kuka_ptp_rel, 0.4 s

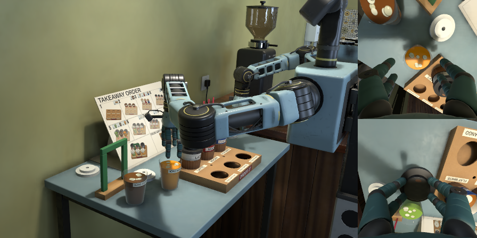R joints 108 60 -116 118 -88 76 136, 419 -235 115, 1 0 -100, -17 99 -1, 40, tips 18 -29 131, 19 28 131, -19 29 131, -19 -30 131. L joints 72 56 -69 109 -98 99 2, 455 237 146, 0 0 -100, 68 -74 0, 87, tips 18 52 131, 19 -51 131, -19 -51 131, -19 51 131. Torso joints 703. Base. Camera -187 1204 612, 51 -81 -30, -84 -55 4

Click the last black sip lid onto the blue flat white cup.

R: PTP_REL {A1 -1.58, A2 -17.04, A3 4.11, A4 -8.67, A5 4.60, A6 -1.03, A7 7.23}
R: GRIP(24.9)
L: PTP_REL {A1 0.02, A2 0.04, A3 0.02, A4 0.15, A5 0.02, A6 0.03, A7 0.11}
L: GRIP(87.6)
